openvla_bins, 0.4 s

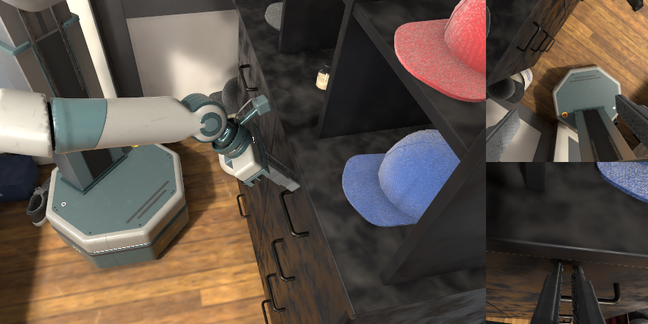R 101 39 801, 66 44 61, 13 73 -67, 13. L -166 -494 793, -2 64 77, -55 63 -54, 128. Camera 1564, 2 -64 -77

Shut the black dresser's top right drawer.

124 128 126 129 128 127 55 128 128 128 128 128 128 255
